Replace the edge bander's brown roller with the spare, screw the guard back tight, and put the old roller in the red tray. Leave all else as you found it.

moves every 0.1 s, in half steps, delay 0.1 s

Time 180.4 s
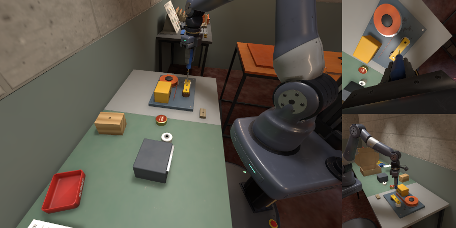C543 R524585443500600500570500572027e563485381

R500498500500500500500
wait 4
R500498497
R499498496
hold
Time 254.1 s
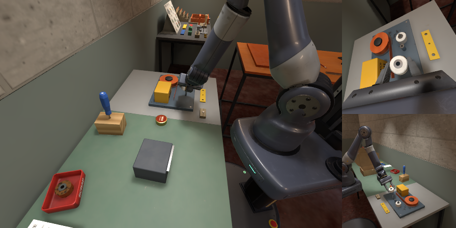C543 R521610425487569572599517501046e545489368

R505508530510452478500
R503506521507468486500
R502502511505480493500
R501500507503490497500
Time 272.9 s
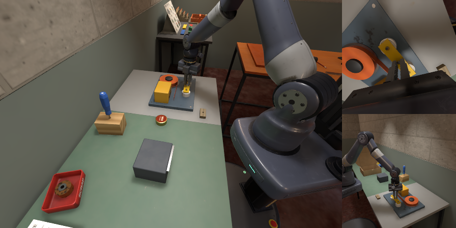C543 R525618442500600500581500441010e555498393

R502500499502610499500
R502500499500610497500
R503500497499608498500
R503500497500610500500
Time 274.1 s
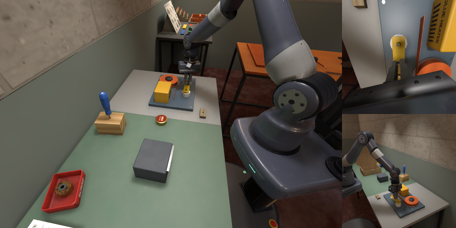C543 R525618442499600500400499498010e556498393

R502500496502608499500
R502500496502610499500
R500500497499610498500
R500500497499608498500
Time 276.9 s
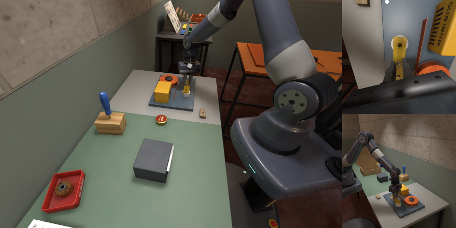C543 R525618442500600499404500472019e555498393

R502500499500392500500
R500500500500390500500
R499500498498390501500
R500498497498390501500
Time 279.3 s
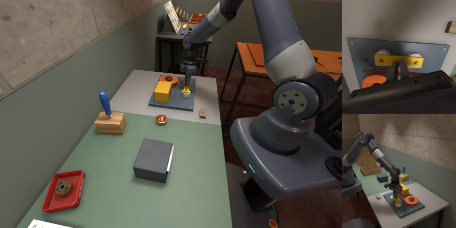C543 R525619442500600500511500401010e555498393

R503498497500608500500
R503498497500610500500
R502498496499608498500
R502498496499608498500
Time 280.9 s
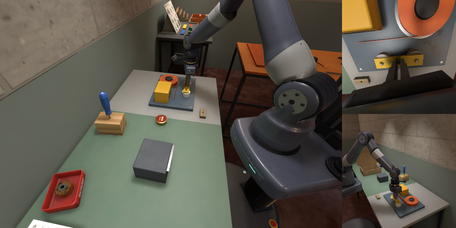C543 R525619442500600500506500600010e555498393

R499498498500602500500
R499498498500564500500
hold
hold
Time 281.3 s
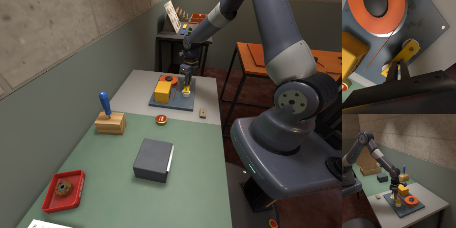C543 R525619442500600500568500573010e555499393

hold
R499498498500454500509
R499498498500408500500
R500498497500392500500
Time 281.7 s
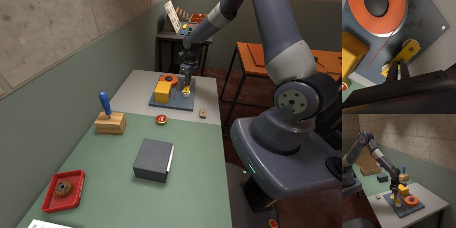C543 R525619442500600500558500581012e555499393

R502500499501390502500
R502500499500392503500
R502498499498390501500
R502498499500392500500
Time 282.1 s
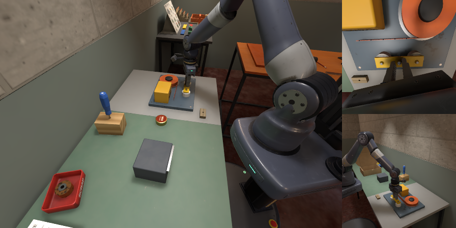C543 R525619442500600500480500598019e555498393

R502500499500390500500
R500500500498388501500
R500498500498388501500
R502498499501392502500
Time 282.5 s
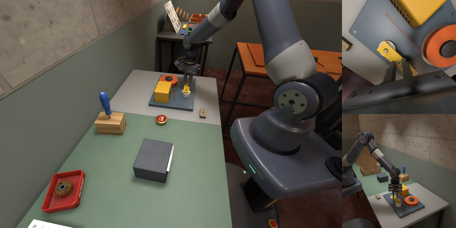C543 R525619442500600500414500551019e555499393

R500498497501392502500
R500500497500390500500
R500500500500390500500
R500498500498390501500
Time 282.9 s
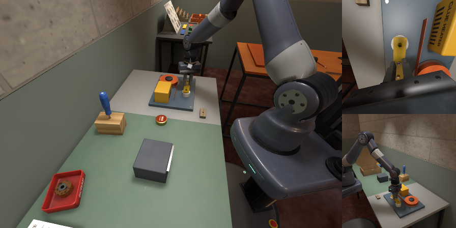C543 R525619442500600500404500472019e555498393

R502498499498392501500
R502500499500390500500
R502500499500390500500
R500498497500392500500
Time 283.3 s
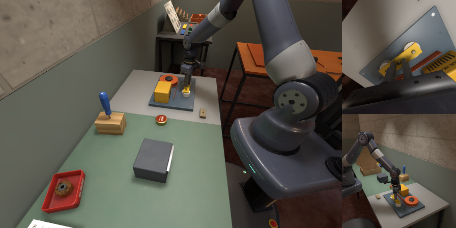C543 R525619442500600500456500410019e555499393

R502498499500392503500
R500498500500390503500
R500498500500392500500
R500498497500390500500
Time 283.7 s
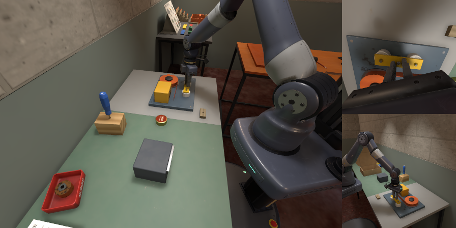C543 R525619442500600500536500407019e555499393

R500500497500392500500
R502500499501390502500
R500498500500390503500
R500498500498392501500
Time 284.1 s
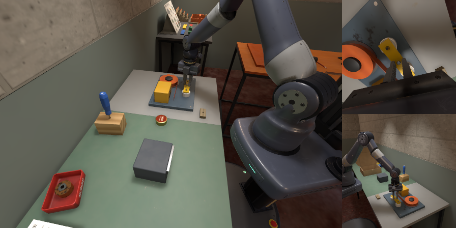C543 R525619442501600500593500464019e555499393

R502500499500406500489
R502500499500482500500
R502498499500564500500
R502498499502602499500
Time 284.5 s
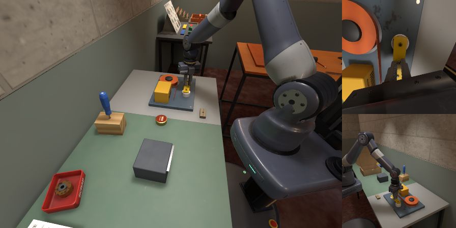C543 R525619442500600500599500517011e555499393

R502498499502610499500
R502498499500610500497
R502498499500608500500
R502498499500610497500
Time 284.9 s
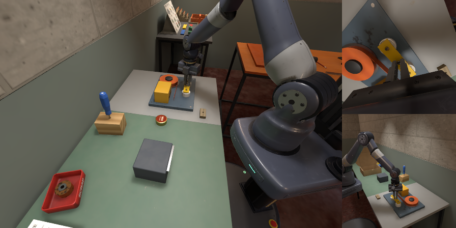C543 R525619442500600500581500441010e555499393

R502498499500610497500
R503498497500608500500
R503498497500610500500
R503498497499608498500
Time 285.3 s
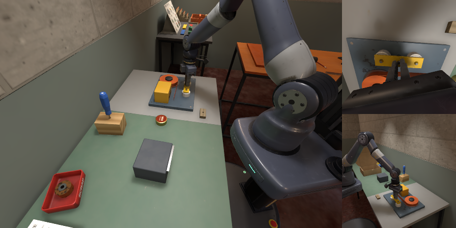C543 R525619442500600500511500401010e555499393

R503498497499608498500
R503498497499610498500
R502498496499610498500
R502498496500610497500
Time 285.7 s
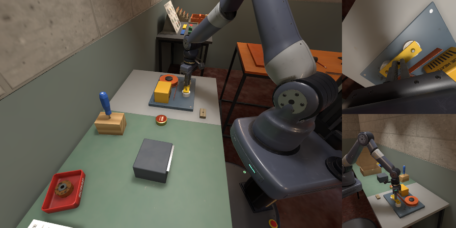C543 R525619442499600500434499425010e555499394

R502498496500608497500
R502498496500608500500
R502498496500608500500
R502498496499610498500
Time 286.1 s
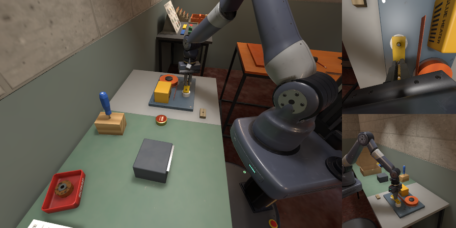C543 R525619442500600500400500497010e555499393

R502498496499610498500
R500498494500610500500
R499498496500610500500
R499498496500608500500
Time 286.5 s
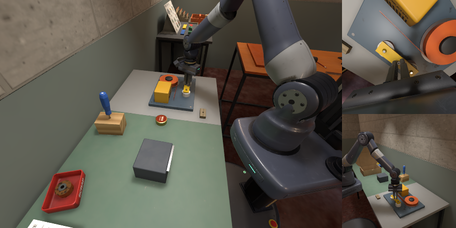C543 R525619442500600500431500573010e555499393

R500498497500608500500
R500498497500608500500
R500498497500610500500
R500498497499610498500
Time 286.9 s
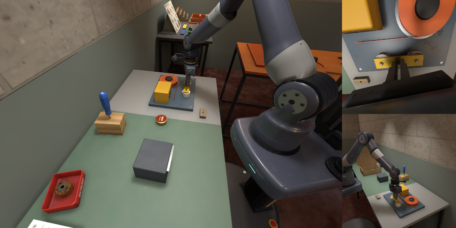C543 R525619442500600501506499600010e555498393

R499498498499600498500
R499498498500564500500
hold
R499498498500504500500
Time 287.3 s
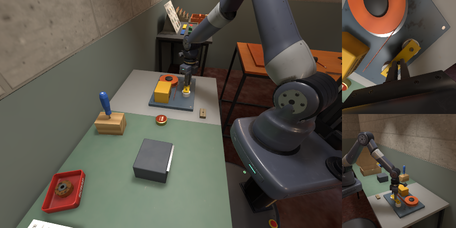C543 R525619442500600500568500574010e555499393

hold
hold
R499498498501452502509
R499498498501406502500
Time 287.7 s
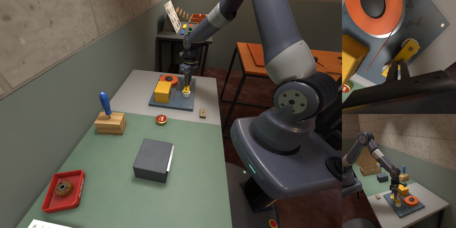C543 R525619442500600500569500572010e555499394

R502498499500392500500
R502500499498390501500
R502500499498390501500
R502498499501390502500
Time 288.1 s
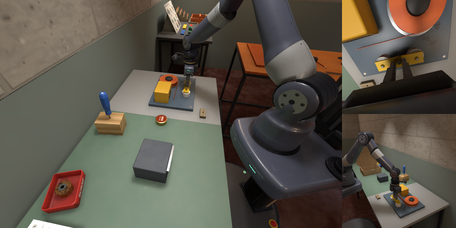C543 R525619442500600500501500600019e555499393

R502498499501392502500
R502498499498392501500
R500500500498390501500
R500500500500392500500
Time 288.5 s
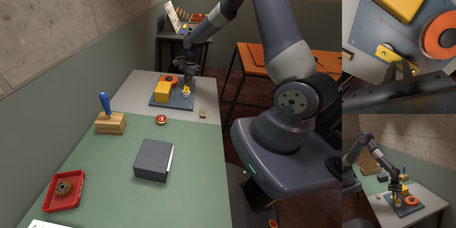C543 R525619442500600500427500568019e555498393

R500498497500392500500
R500498497498392501500
R502498499500392503500
R502500499501388502500
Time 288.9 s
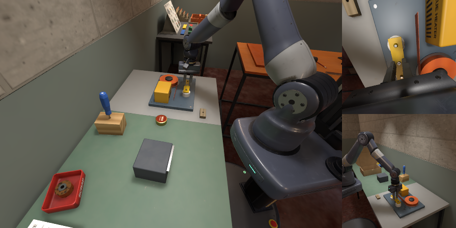C543 R525619442500600500400500493019e555499393

R502498499500390500500
R500498500500390500500
R500498500500390500500
R500500497500390500500
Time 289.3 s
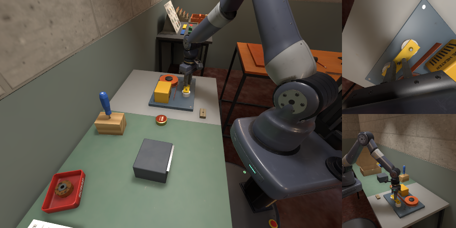C543 R525619442500600500438500421019e555499393

R500500497498392501500
R502498499498392501500
R500498500501392502500
R500498500501390502500
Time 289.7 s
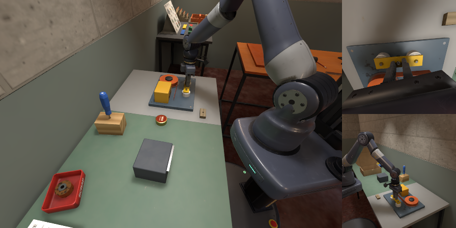C543 R525619442500600499517499401019e555499394

R502498499500390500500
R502498499498390501500
R499500498498392501500
R500500500501390502500
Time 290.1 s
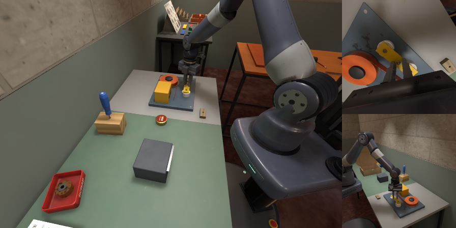C543 R525619442500600500584499445019e555499393

R502498499501392502500
R502498499500408500489
R502500499500482500500
R500500497500564500500
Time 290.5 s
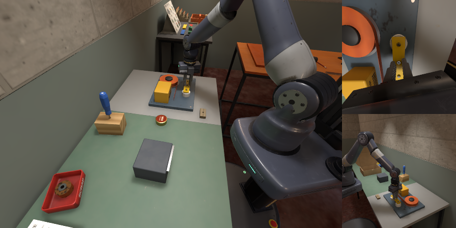C543 R525619442500600500598499520016e555498393

R502498499500602500500
R502498499500610500500
R502498499500610500497
R502498499499608498500
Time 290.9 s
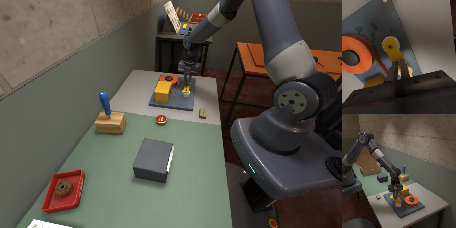C543 R525619442500600500591500459010e555499393

R502498499500610497500
R502498499500610497500
R503498497500610500500
R503498497500610500500
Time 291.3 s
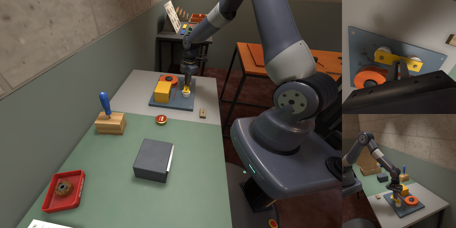C543 R525619442500600500532500405009e555499393

R503498497500610497500
R503498497500610497500
R502498496500610500500
R502498496500608500500
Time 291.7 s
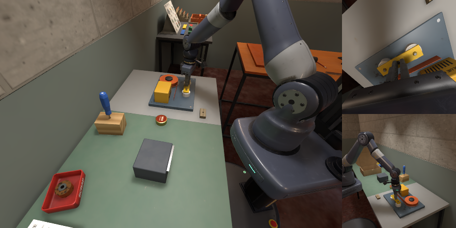C543 R525619442500600500451500413009e555499393

R502498496499610498500
R502498496499610498500
R502498496499610498500
R502498496499608498500
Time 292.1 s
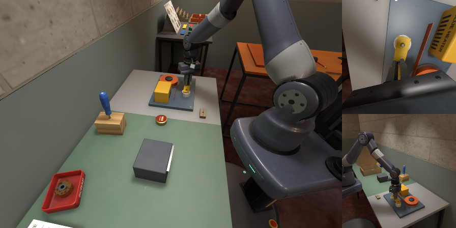C543 R525619442500600500403500477009e555499393

R502498496500608500500
R502498496500610500500
R500498497499610498500
R500498497499610498500
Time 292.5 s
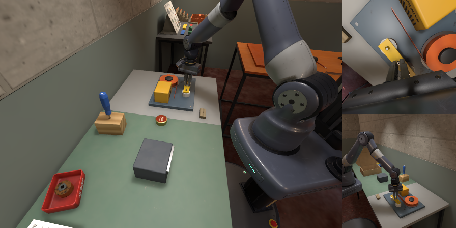C543 R525619442499600500417499556009e555498393

R500500497502610499500
R500500497502610499500
R500498497500608500500
R500498497500608500500
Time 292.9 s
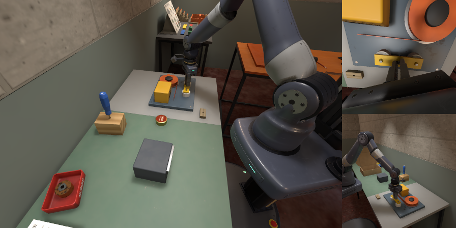C543 R525619442500600501486499599009e555498393

R500498497500608500500
R500498497500600500500
R500498497500562500500
hold
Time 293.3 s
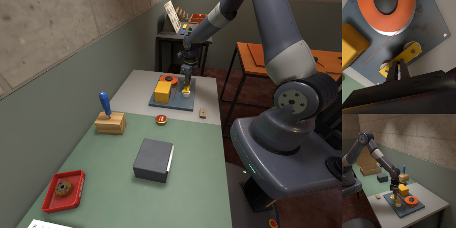C543 R525619442500600501561500579009e555498393

R500498497500504500500
hold
hold
R500498497500498500515
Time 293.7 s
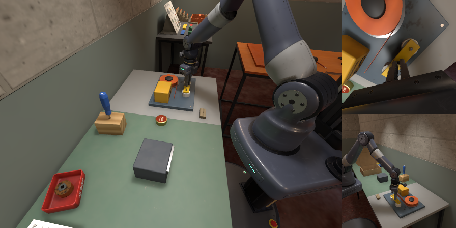C543 R525619442500600501569500572009e555498393

hold
hold
hold
R500492500500498500500
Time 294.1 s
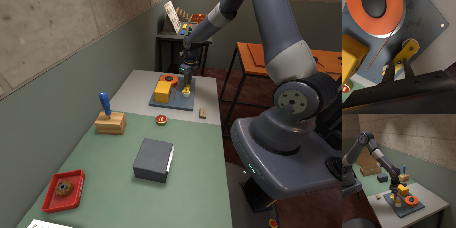C543 R525619442500600501569500573024e555498393

R493454495500488500500
R485412486500472500504
R471400472500446500500
R455406460500422500504
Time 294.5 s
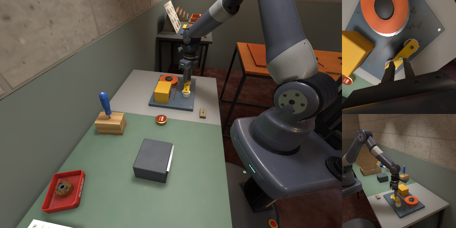C543 R523609440500600501561500579028e557493388

R445416455500412500500
R440418452498408501503
R435432443497412500500
R428446438500416500503
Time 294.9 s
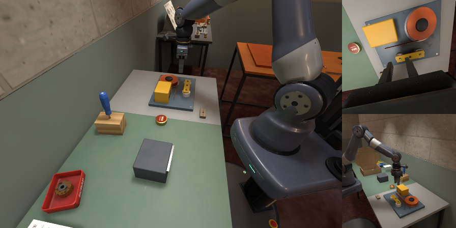C543 R512590431500600501501499600035e557486377

R428462438500414500500
R433474444498410501504
R432484443498408501500
R429488440498410501503
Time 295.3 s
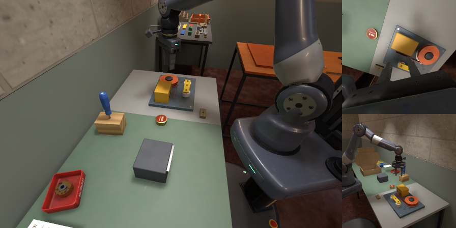C543 R496581418500600501440500580042e553484369

R425492435498410501500
R423496432498408501503
R421498431500408500500
R421500433500408500504
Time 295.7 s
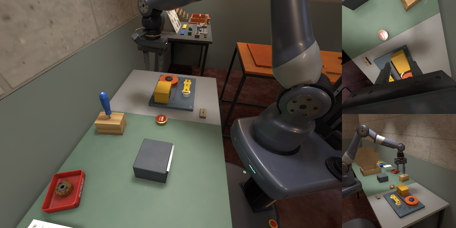C543 R480579404500600500403500523048e546486364

R428500438498410501500
R433500441498412501500
R432498443498418501500
R429500440498424501505
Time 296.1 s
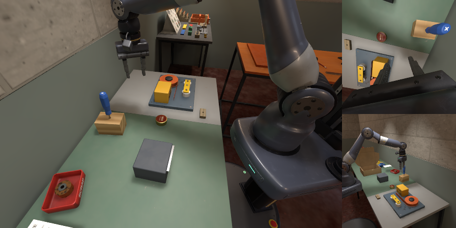C543 R463579390500600500410500456052e536492360

R421500433498426501500
R418500430498430501500
R432500440500438500500
R448498455500446500503
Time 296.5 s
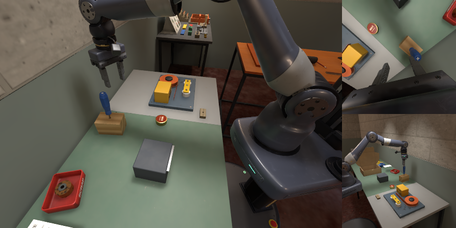C543 R446579376500600500448500414057e525501355

R465498469498460501500
R479500481500474503500
R489498491500486503500
R495498494
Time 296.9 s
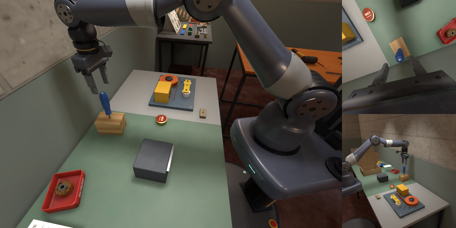C543 R437579369500600500477500403060e518508352

R500498497500498500500
hold
hold
hold
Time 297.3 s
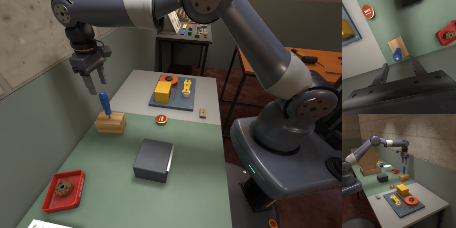C543 R436579368500600500480500402060e518509351

hold
hold
R504498502
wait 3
R505518503498502501500
R510540505497502505491
